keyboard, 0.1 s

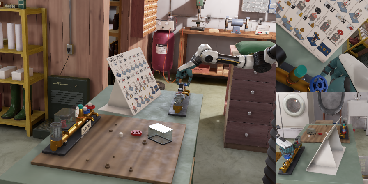R 283 512 1969, 0 100 0, -96 0 28, 24, tips 15 19 124, 15 72 125, 7 45 63, -11 42 56, -22 42 51. Base. Camera 1482, 1 28 96, 100 -4 0

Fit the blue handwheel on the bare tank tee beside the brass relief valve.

> f3 x15
